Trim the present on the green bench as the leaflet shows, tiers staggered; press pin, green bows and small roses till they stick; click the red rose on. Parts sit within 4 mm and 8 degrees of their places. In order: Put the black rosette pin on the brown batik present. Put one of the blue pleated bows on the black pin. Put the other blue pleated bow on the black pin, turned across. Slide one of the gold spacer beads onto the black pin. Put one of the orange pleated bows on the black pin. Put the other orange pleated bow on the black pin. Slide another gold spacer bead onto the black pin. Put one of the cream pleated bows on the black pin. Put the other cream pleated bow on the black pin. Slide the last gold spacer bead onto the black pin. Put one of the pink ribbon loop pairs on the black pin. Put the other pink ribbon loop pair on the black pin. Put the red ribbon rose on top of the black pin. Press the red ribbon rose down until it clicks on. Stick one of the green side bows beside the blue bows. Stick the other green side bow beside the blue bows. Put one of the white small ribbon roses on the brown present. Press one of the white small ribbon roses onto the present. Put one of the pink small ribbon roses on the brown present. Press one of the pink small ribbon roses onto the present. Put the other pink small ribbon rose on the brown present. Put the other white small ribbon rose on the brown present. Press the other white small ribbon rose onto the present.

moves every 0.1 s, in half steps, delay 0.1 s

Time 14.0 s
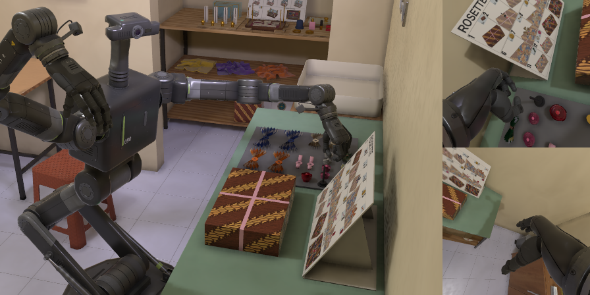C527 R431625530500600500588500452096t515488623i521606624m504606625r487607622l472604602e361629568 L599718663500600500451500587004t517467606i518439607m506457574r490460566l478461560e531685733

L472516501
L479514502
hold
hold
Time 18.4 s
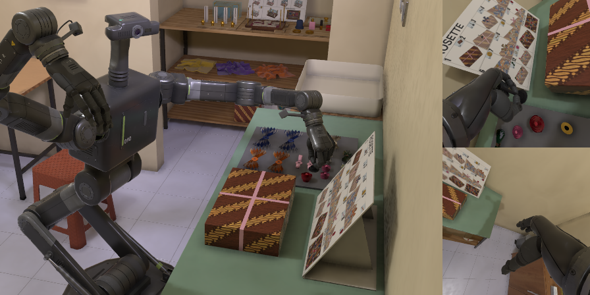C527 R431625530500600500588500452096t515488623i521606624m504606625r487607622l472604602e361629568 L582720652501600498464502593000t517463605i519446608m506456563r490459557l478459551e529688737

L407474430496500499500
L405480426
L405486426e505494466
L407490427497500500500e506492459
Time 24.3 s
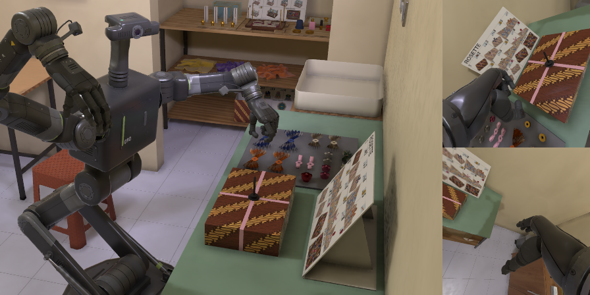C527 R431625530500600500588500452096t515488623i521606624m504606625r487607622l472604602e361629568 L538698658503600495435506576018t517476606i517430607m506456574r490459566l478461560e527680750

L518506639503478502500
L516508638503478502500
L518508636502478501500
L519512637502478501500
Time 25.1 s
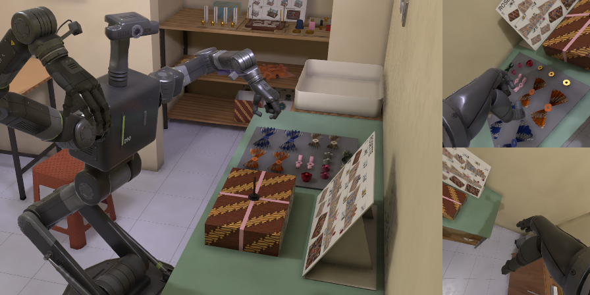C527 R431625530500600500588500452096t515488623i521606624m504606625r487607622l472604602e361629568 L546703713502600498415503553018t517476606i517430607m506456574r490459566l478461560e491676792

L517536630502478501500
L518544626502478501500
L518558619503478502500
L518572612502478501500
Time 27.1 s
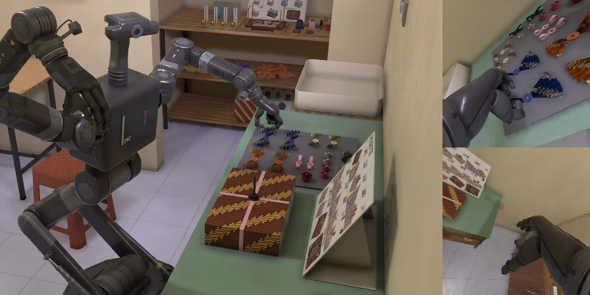C527 R431625530500600500588500452096t515488623i521606624m504606625r487607622l472604602e361629568 L552734756500600500403500524018t517476606i517430607m506456574r490459566l478461560e463669802

L495508494
L490518490
L492530491
L496534495
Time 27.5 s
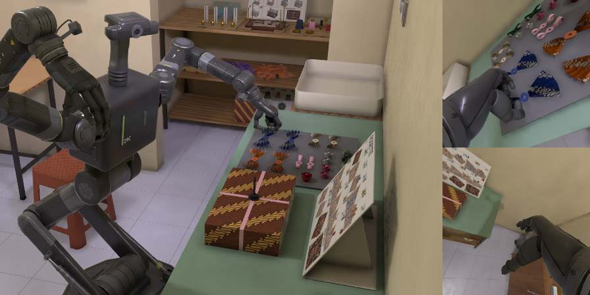C527 R430625530500600500588500452096t515488623i521606624m504606625r487607622l472604602e361629568 L550737755500600500403500524018t517476606i517430607m506456574r490459566l478461560e463669802

L500534497
L501528498
L501522498
L501514498
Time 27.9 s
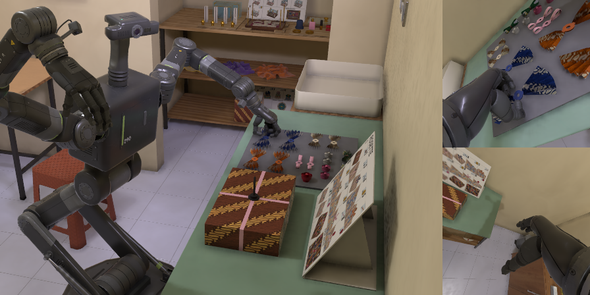C527 R431625530500600500588500452096t515488623i521606624m504606625r487607622l472604602e361629568 L550743754500600500403500524018t517476606i517430607m506456574r490459566l478461560e465669802

hold
L502502501
Li500500501
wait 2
Lt500495500i500504501
hold
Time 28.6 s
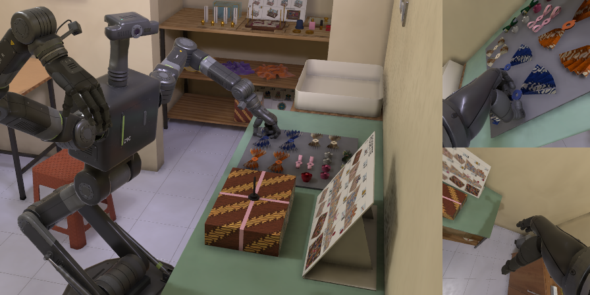C527 R430625530500600500588500452096t515488623i521606624m504606625r487607622l472604602e361629568 L550744754500600500403500524017t517476606i517431607m506456574r490459566l478461560e465670801

Li500505500
Lt500498500i500505500
hold
Lt500502500i500501500
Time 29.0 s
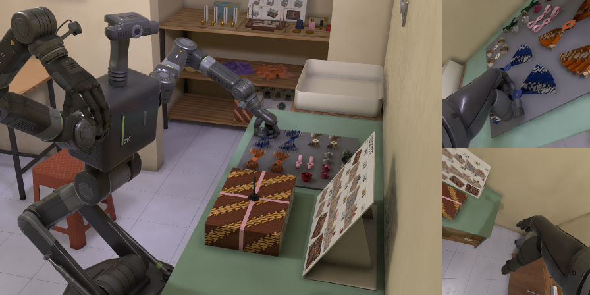C527 R430625530500600500588500452096t515488623i521606624m504606625r487607622l472604602e361629568 L550744754500600500403500524010t517472606i518436607m507456574r490459566l478461560e465670801

Lt500499499i500502499m500500497r500500498l501500498
Lt500498499r500500497
Lt500496499i500503499m500500497l501500497
Lm500500497r500500497
L501492498m500500497r500500497l500500498
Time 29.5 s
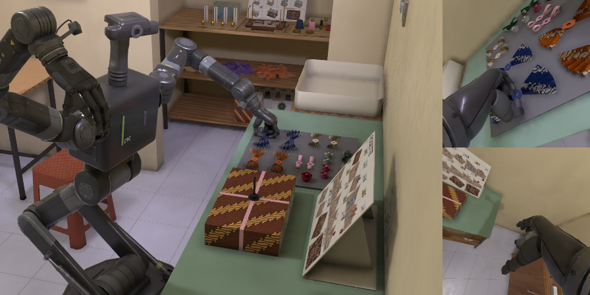C527 R430625530500600500588500452096t515488623i521606624m504606625r487607622l472604602e361629568 L550744754500600500403500524010t517471606i518436607m507456572r490459564l479461557e465670801

L501478498m500500497r500500497l500500498
L502454494i501504499m500500497r500500497l500500498
L500432490t500499499i500503499m500500497r500499498l500499498e486502502
L498416476t500500499m500500499l500499499
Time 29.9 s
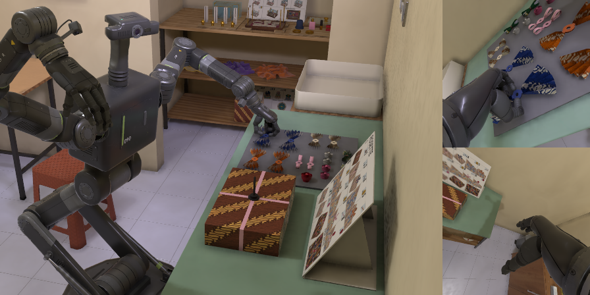C527 R431625530500600500588500452096t515488623i521606624m504606625r487607622l472604602e361629568 L550740754500600500403500524010t517471606i518436608m507456568r490460560l479461555e464669802

L496404459m500500501r499499500l500499500
L494406438l500500501
L492410421
L490424407t500498499
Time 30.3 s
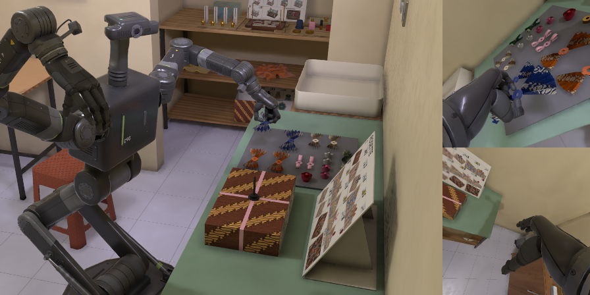C527 R430624531500600500588500452096t515488623i521606624m504606625r487607622l472604602e360629568 L549723747500600500403500524010t517471606i518436608m507456567r490459559l478460554e464670802

L490436400m500500499l501500499
L488446393t501497499i501504499m500500498r500499499
L488454390i501505498r500499498l500499498
L487460388m500499498r500499498
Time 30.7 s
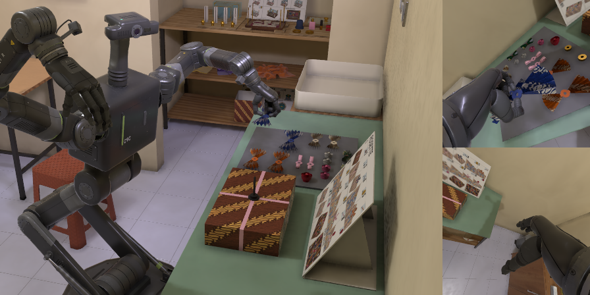C527 R430625530500600500588500452096t515488623i521606624m504606625r487607622l472604602e360629568 L547709728500600500403500524010t518471606i518436608m507456567r490458559l479460554e478673798

L487466385m500499498r500499498l500499498
L487472385m500499498r500499498e621520413
L486476382e616512400
L486478382e606504389
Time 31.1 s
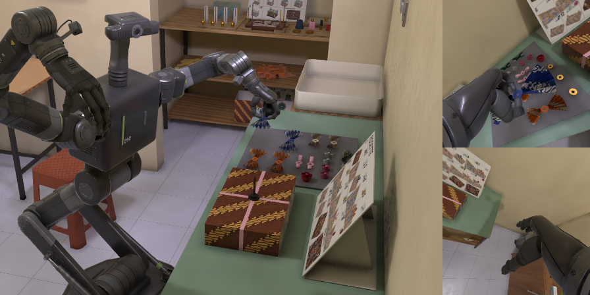C527 R431625530500600500588500452096t515488623i521606624m504606625r487607622l472604602e360629568 L544702705500600500403500524010t518471607i518436608m507455564r490457557l478458551e502678785

L485482381
L485484384t499497498i501504498
L484486382t499498498e567482378
L484488382t499500499i500502499m500501501r500501501l501500501e550456387
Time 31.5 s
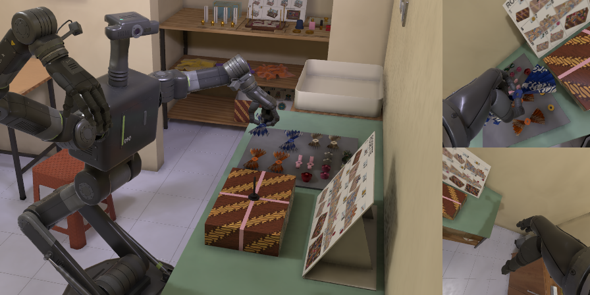C527 R431625530500600500588500452096t515488623i521606624m504606625r487607622l472604602e360629568 L541698682500600500403500524010t518471607i518436608m507455563r490457556l478458551e521679762

L484490382m500501503r500501502l501501502e535436394
L484492382r500501503l501501503e525438391
L484494382m500500503e518456386
L485494384t500498500i501503499m500500501e508456386
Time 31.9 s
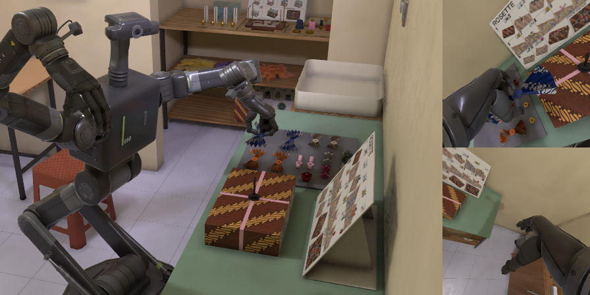C527 R431625530500600500588500452096t515488623i521606624m504606625r487607622l472604602e360629568 L537697658500600501403499524010t517471606i518436608m507456566r490458558l479459553e529668739

L485496384t500498499e502464388
L484496385t500497499i501504498m500500499r500500499l500500499e494474388
L484500385t500497498m500500498r500499498l500499498
L485504394m500500497
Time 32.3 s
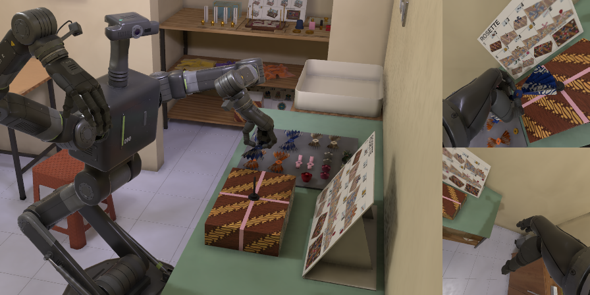C527 R431625530500600500588500452096t515488623i521606624m504606625r487607622l472604602e360629568 L534696634499600501403499524010t517471607i518436608m507456567r490458559l479459554e530661716

L485510406r500499498l500499498
L491518433m500499498
L495528464
L499528492
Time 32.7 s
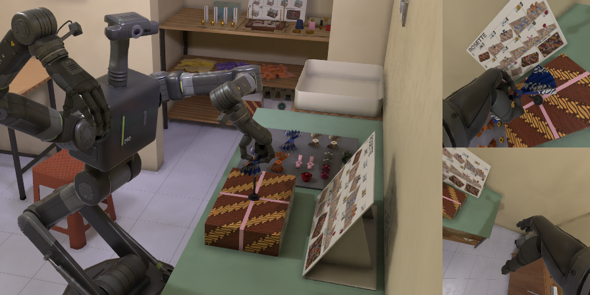C527 R431625530500600500588500452096t515488623i521606624m504606625r487607622l472604602e360629568 L531698615499600501403499524010t517471606i518436608m507456564r490457557l478458551e526662698

Lt500499499i500504498
L499502504t500500499i500503499m500501502r500501501l501501501
Lm500501503r500501502l501501502
Lm500501503r500501503l500501503
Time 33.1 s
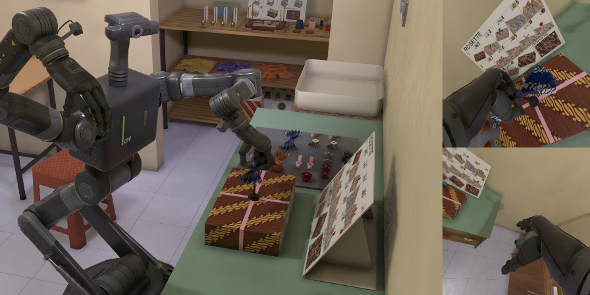C527 R431625530500600500588500452096t515488623i521606624m504606625r487607622l472604602e360629568 L532702614500600500403500524010t518471606i518436608m507455564r490457557l478458551e526664696

L499498502m500500502
hold
L498498503
L498496506
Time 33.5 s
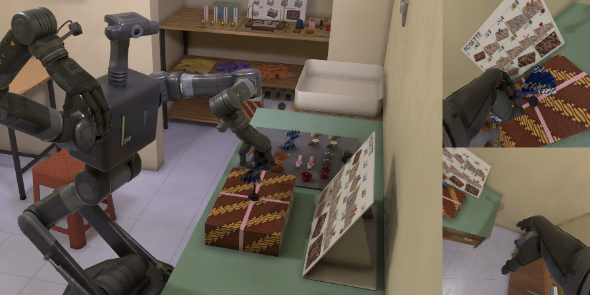C527 R431625530500600500588500452096t515488623i521606624m504606625r487607622l472604602e360629568 L531702613500600500403500524010t517471606i518437608m507456567r490458560l478459554e526664696

L498496506
hold
hold
L498508503
L498518503
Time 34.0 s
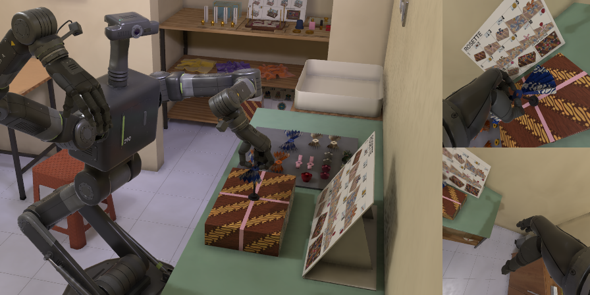C527 R431625530500600500588500452096t515488623i521606624m504606625r487607622l472604602e360629568 L531702614500600500403500524010t517471606i518437608m507456567r490458560l478459554e527664697

L498528503500502500500e502508501
L499528502
L499528504
L498530503
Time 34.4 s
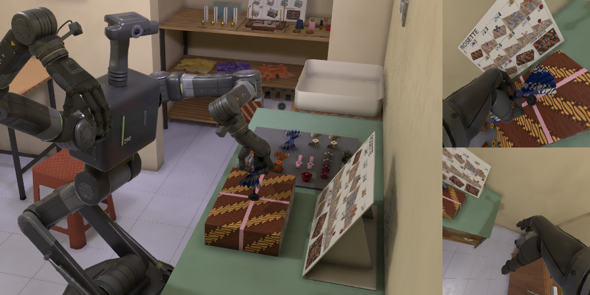C527 R431625530500600500588500452096t515488623i521606624m504606625r487607622l472604602e360629568 L531706614500600500403500525010t517471606i518437608m507456567r490458560l478459554e527666697

L500536503
L500542503m500500501r500500501
L500544503
L498544503
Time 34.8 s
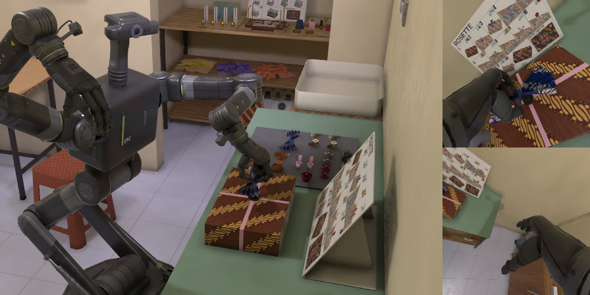C527 R431625530500600500588500452096t515488623i521606624m504606625r487607622l472604602e360629568 L531714614500600500403500525010t517471606i518437608m507456567r490458560l478459554e528670697

L498538503m500500501l501501501
L498534503
L500522503
L500514503
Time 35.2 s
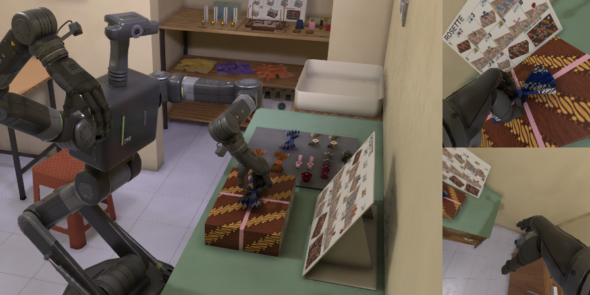C527 R431625530500600500588500452096t515488623i521606624m504606625r487607622l472604602e360629568 L531722614500600500403500525010t517471606i518437608m507456568r490458561l479460555e528675697

hold
hold
L499498502
hold
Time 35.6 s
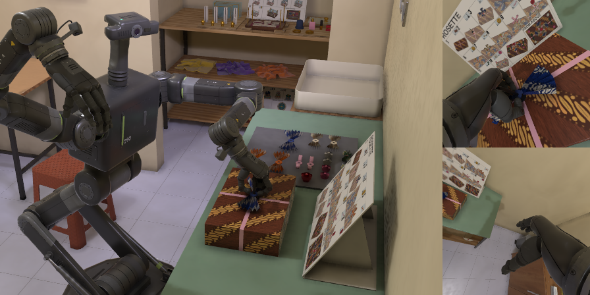C527 R431625530500600500588500452096t515488623i521606624m504606625r487607622l472604602e360629568 L531724614500600500403500525010t517471606i518437608m507456568r490458561l479460555e528676697

hold
Li500501499
Li500501500
Lt500501500i500499500
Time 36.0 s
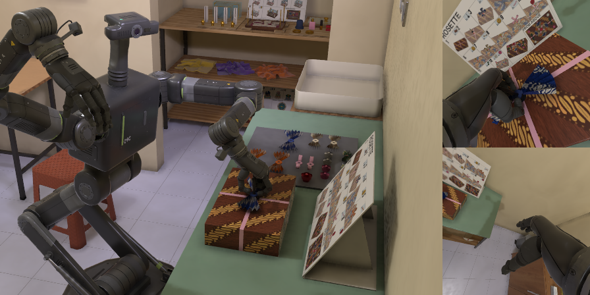C527 R431625530500600500588500452096t515488623i521606624m504606625r487607622l472604602e360629568 L531724614500600500403500525010t517471606i518437608m507456568r490458561l479460555e528676697

Lt500502500i500498500
Lt500503500i500497500
Lt499504500i499495500m500500502r500500502l500500502
Lm500501504
